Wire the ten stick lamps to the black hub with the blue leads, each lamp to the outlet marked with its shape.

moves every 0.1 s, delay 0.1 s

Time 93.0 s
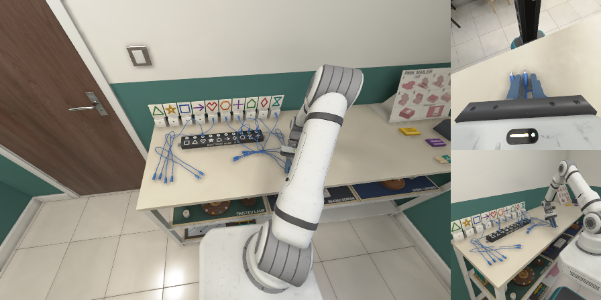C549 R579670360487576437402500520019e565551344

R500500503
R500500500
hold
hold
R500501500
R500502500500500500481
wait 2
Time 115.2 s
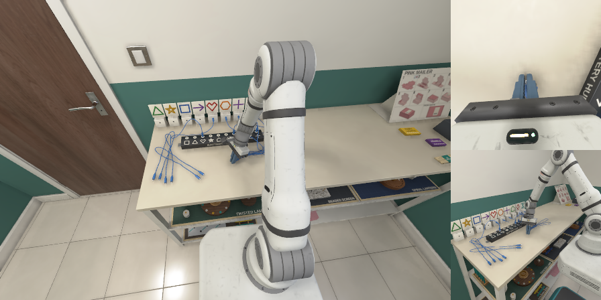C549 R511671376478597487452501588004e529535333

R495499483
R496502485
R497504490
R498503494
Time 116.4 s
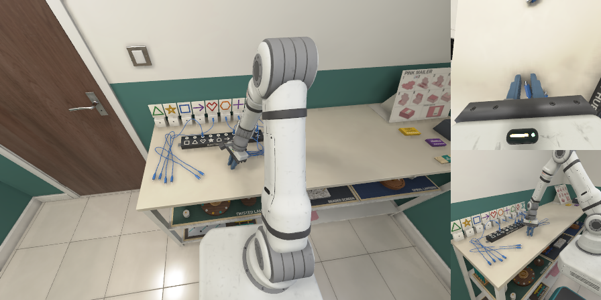C549 R509671370478597487452501588019e528534331

hold
R503496501500500501500
R508491504
R514483508497500505500
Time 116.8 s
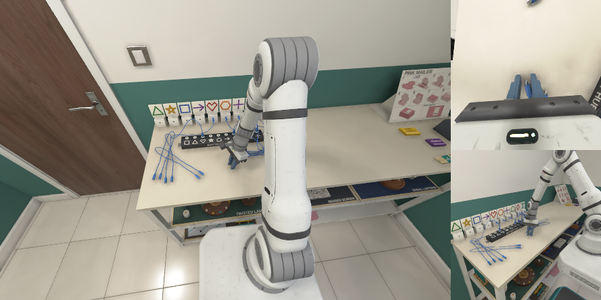C549 R510670370477596487452500588019e529533330

R519477511494500511500
R522474512491500517500
R522476511489500520500
R515486508489500520500
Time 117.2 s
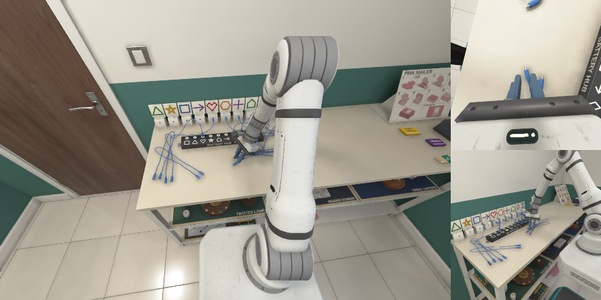C549 R518660375458588477452500588019e539534332

R506501504490500517500
R500509500493500512500
R498507499
hold
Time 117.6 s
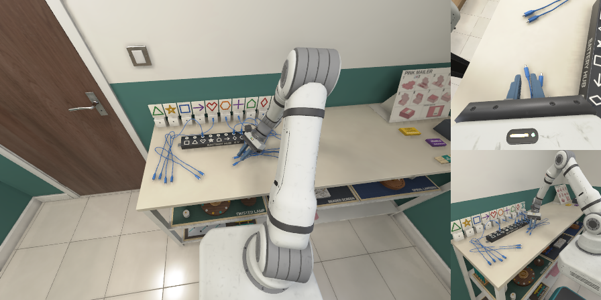C549 R519662375444576468452501588019e545541339

hold
hold
R494504498500494500500
R488508495500488500500
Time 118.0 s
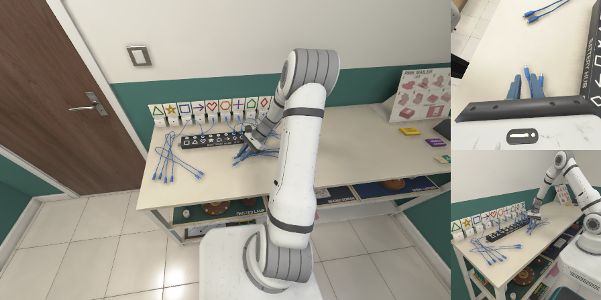C549 R519662375445577467450500586019e544541340

R487515495500487500500
R491518497500490500500
R496517498500494500500
R498513499
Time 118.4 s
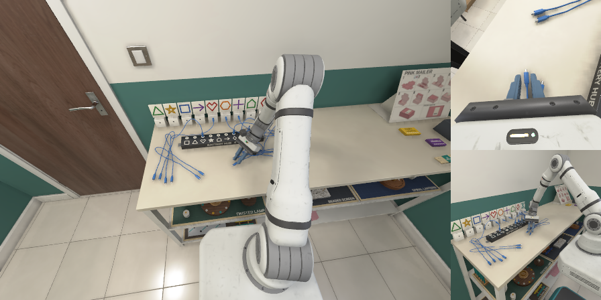C549 R515668374450577459438501578019e541546345

R500509500
R501506500
R500503500
R500503500
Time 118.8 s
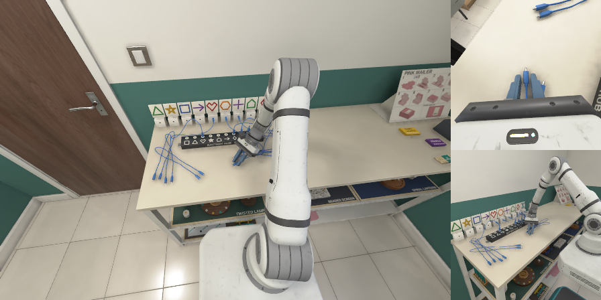C549 R515671374450576459437500578019e541548346

R500503500500500500481
hold
hold
hold
hold
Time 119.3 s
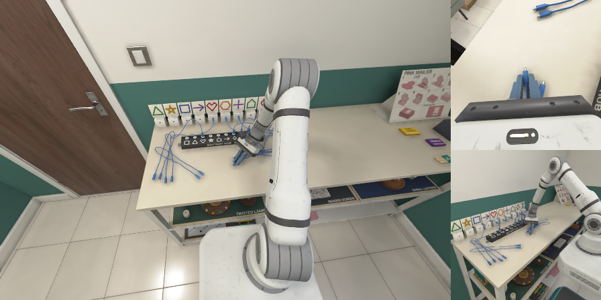C549 R515671374450576459437500578010e541548347

hold
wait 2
R499488500502500499500
R499472500505499498500
R499456502514496495500
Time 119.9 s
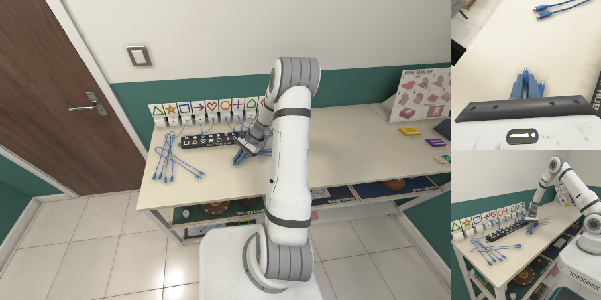C549 R515666374451578461437499578010e540544342

R499451504523494493500
R498454510529491491500
R496461515531489491500
R495469522531488490500
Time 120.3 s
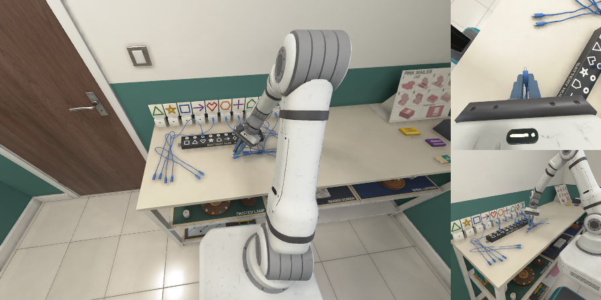C549 R514648378463592488427480566010e536527321

R493475528530488489500
R491482534530487489500
R489487539529486489500
R489491543529486488500
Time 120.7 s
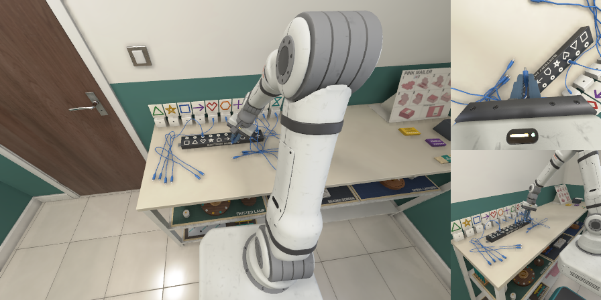C549 R511640391476595521413470540010e532522310

R489494546528487487500
R488499546528487487500
R488503546527486487500
R490509542527486485500
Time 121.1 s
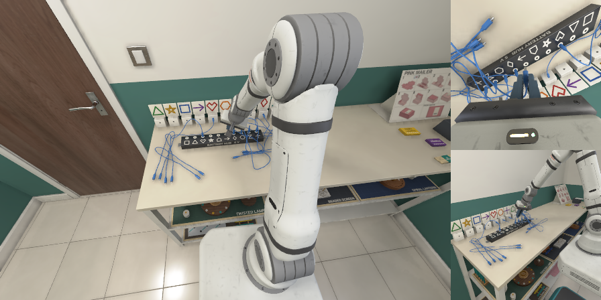C549 R506639409485584553404476511010e528524314

R491515536526486484500
R492526524522487485500
R496535514516489487500
R499532505509493491500
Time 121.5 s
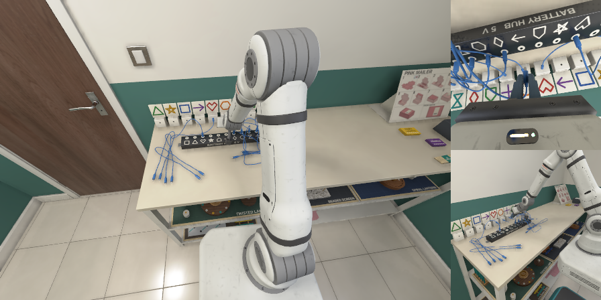C549 R503648420489567573401496489010e522531326

R500522501
R500510499
hold
hold
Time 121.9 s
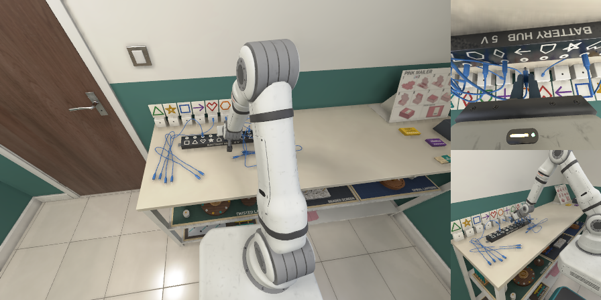C549 R503654420490565575401500486010e521535331

R501500500
hold
R501502500
R500507500
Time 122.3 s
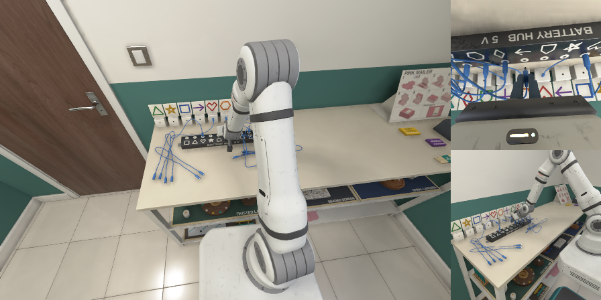C549 R503654420490565575401500486010e521535331

R500509500
R500509500
R500507500
R500507500
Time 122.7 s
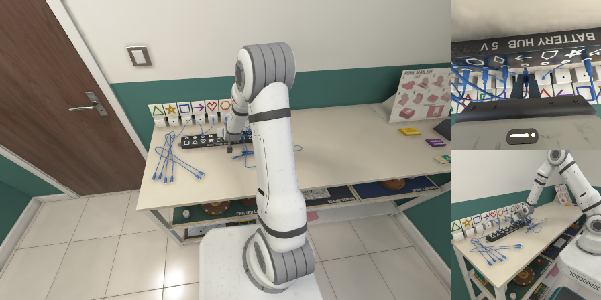C549 R503658420490565575401500486010e520537333

R500507500
R500509500499500500500
R500511499
R500514499497500500500
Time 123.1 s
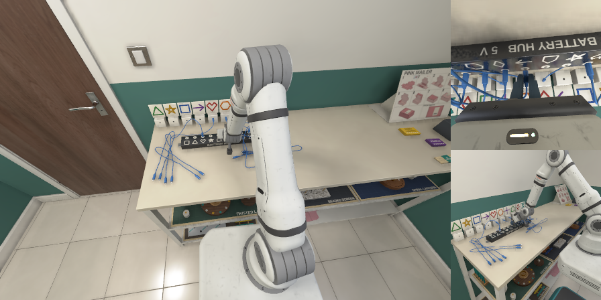C549 R503660421489565576401500486010e520539335

R500515499
hold
hold
R500509499
R500505499498500500500
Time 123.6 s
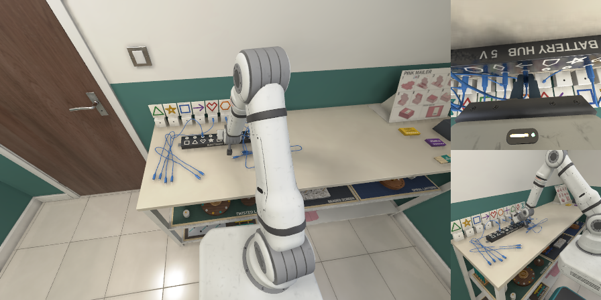C549 R503661421489565576401500486010e519539336

R500500500499500500500
R500499500
hold
hold
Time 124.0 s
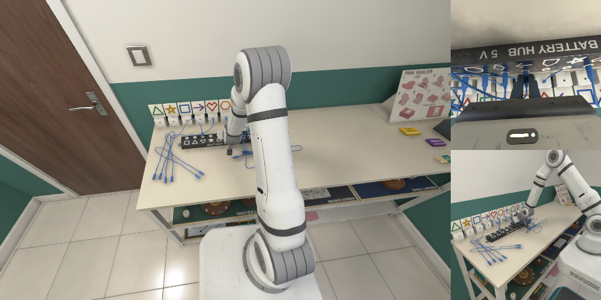C549 R503661420489565575401500486010e520539335

hold
hold
R500498500
hold
hold
R500498500501500500510
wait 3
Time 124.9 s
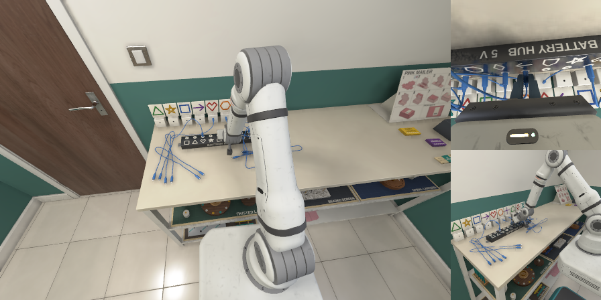C549 R503660420489565575401500486018e520539335

hold
hold
R501495496499499498500
R502487490498496495500
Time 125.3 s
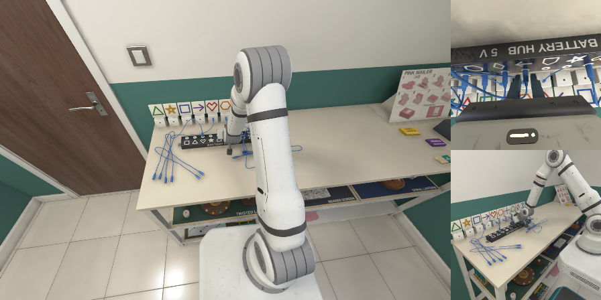C549 R503660420490565575401500486020e520538334

R504483485496491490500
R506486482493484483500
R508492480490479479500
R508496478488476479500
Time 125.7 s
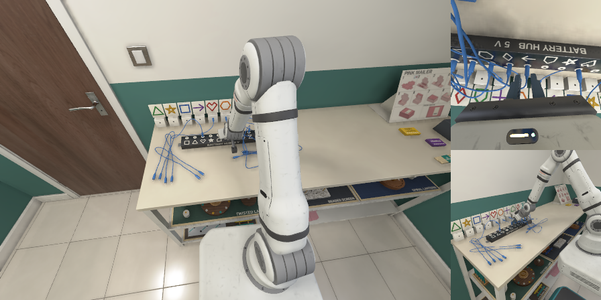C549 R505654413490574567408518466020e523531326

R510498475487476481500
R511499474487475482500
R511500475488476485500
R509501478490479489500
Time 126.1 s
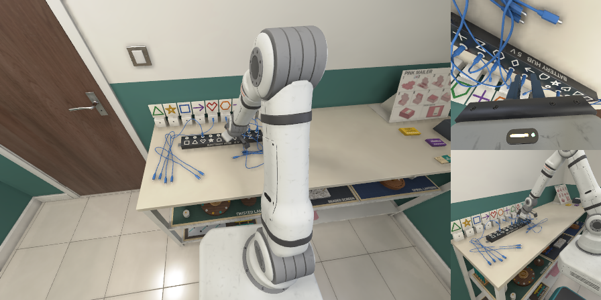C549 R509654403490586550431530434020e526527320

R508501482492482492500
R508501483492483494500
R509501480490478493500
R510502476488473493500
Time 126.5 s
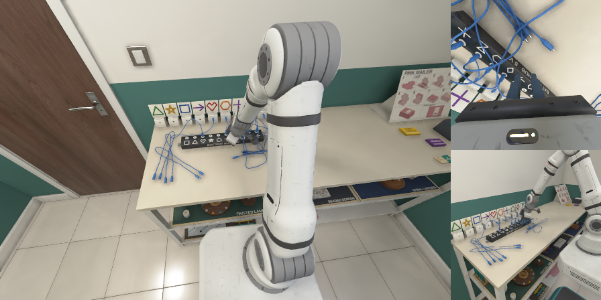C549 R512654396488593536454527415020e529526318

R510503476487470495500
R509505478487469497500
R507507482487468500500
R506510486488469502500
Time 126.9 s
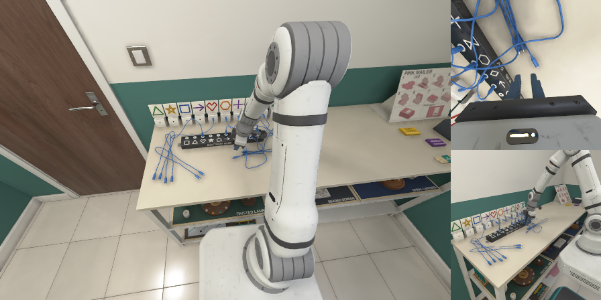C549 R516656387482598512496511401020e532527320

R504516491489473504500
R502520495491478505500
R500515498494487504500
R500506499
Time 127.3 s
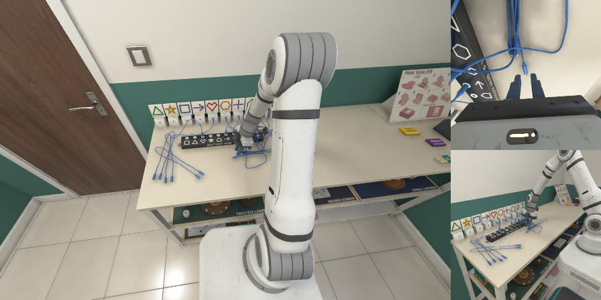C549 R517662384475597493526499403020e534533329

hold
hold
hold
R499504501500499500500
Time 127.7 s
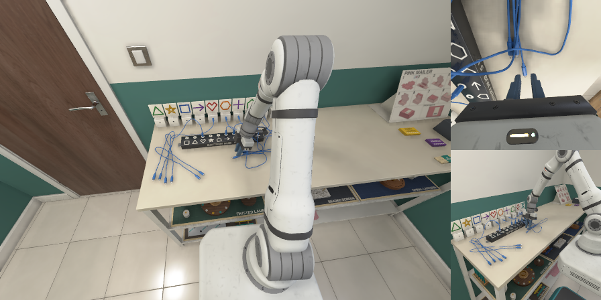C549 R517662384475596492526499403020e534533330

R497508501501498500500
R497514501501497499500
R498518501500498499500
R499517500
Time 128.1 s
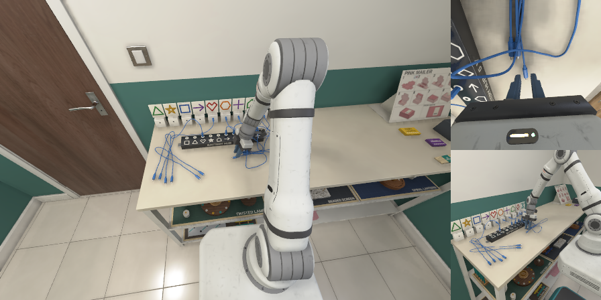C549 R516667384476597492529500404020e533535333

R500513501
R500509500
R500506500
hold
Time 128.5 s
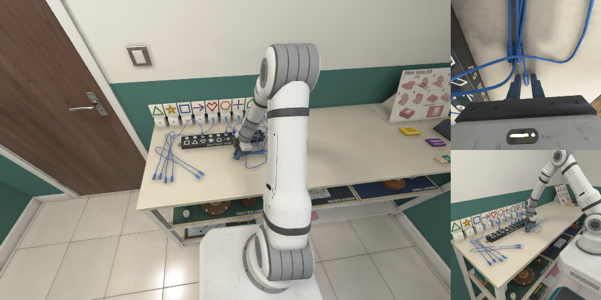C549 R516672385476597492529499404020e533538336

R500502499
R500502499500500500480
hold
hold
hold
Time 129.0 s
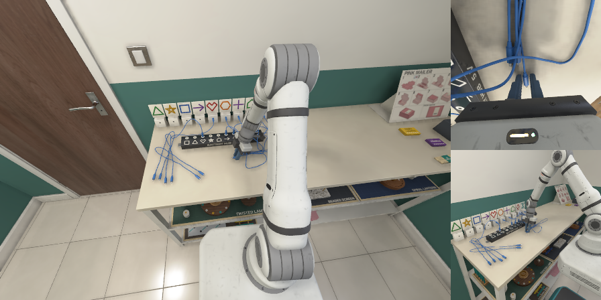C549 R516672384476597492529499404011e533538336

hold
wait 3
R499486500500501500500
R499469501500503500500
R499449501500508500500
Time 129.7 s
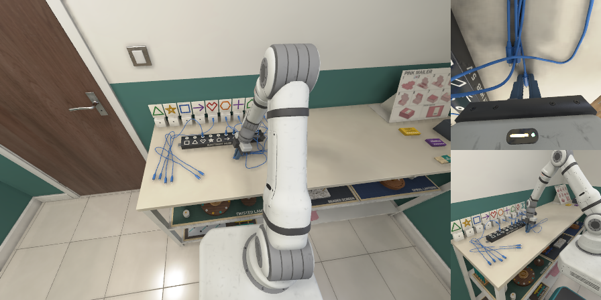C549 R516668384476597492528499404010e533535332

R498439502500512501500
R494434505500517501500
R489436509500520500500
R482442516500524500500
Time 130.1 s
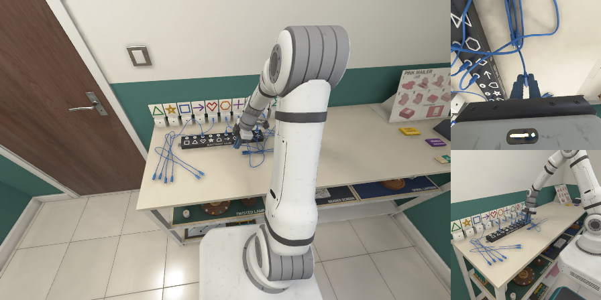C549 R514644386474597497510500400010e533524316

R475451523500527500500
R469463531499529500500
R463474535499530500500
R459485539500530501500
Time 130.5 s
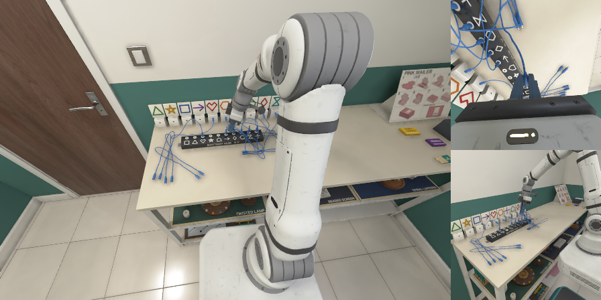C549 R505627394476597505478500403010e531522312

R457493540501529501500
R457502541501529501500
R456510541500529500500
R458520539500529500500
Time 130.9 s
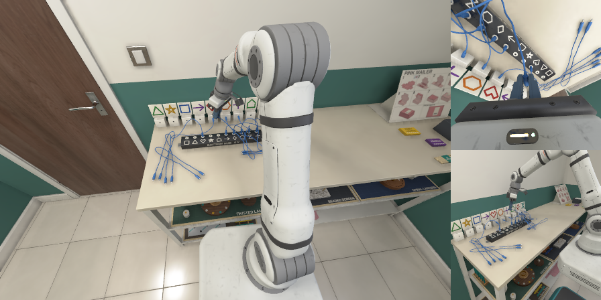C549 R487624412480597516437500422010e520530323

R461528537500528500500
R467538533501528501500
R471546530501527501500
R478554524501526501500
